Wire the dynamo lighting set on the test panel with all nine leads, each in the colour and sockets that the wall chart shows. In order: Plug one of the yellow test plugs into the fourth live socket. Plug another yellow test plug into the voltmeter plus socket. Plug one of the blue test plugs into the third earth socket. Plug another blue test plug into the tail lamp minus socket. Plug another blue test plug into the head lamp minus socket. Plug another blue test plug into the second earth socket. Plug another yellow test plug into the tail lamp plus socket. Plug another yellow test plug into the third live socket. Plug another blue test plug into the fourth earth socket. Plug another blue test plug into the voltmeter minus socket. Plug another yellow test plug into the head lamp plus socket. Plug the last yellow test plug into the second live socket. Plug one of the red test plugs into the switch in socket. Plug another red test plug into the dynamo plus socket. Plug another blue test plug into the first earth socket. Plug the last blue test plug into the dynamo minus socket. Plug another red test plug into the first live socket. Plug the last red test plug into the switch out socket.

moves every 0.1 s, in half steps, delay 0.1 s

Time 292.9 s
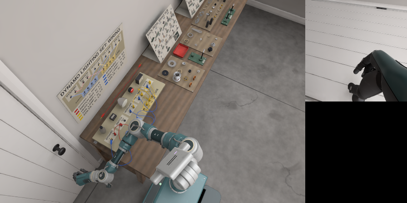C562 R399838307438554557430495428013t515527624i515567626m507544574r490540566l479539559e491784358

R537490546513442516500
R539496549516436512500e570472585
R539502549520436507500e570476571
R536506548523436503500e571490557
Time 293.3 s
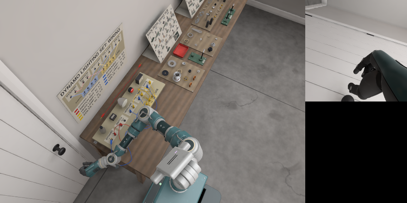C562 R405835316415542530466498406013t515527624i515567626m507544574r490540566l479539559e503779376

R534508549527436499500
R534510552531438494500
R534506552534442490500
R530506550536444487500
